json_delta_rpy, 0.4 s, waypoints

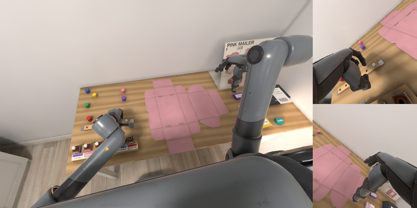R 436 -382 321, 0 0 -100, 100 0 0, 96, tips 17 -13 122, 29 106 123, 6 107 125, -18 107 121. L 457 107 78, 0 1 -100, -100 3 0, 14, tips 17 -25 108, 26 -67 109, 6 -44 70, -13 -41 62. Base. Camera 120 -15 712, 54 -12 -83, -21 -98 0

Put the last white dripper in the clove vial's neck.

{"right": {"position": {"x": -0.6, "y": 0.1, "z": 0.2}}, "left": {"position": {"x": 40.6, "y": -6.9, "z": -30.1}, "rotation": {"roll": -0.4, "pitch": 0.0, "yaw": 0.0}, "thumb": {"thumb_x": 0.0, "thumb_y": 0.0, "thumb_z": -0.1}, "index": {"index_x": 0.1, "index_y": -0.5, "index_z": 0.0}, "middle": {"middle_x": 0.0, "middle_y": 0.4, "middle_z": 3.5}, "ring": {"ring_x": 0.0, "ring_y": 0.8, "ring_z": 3.7}}}
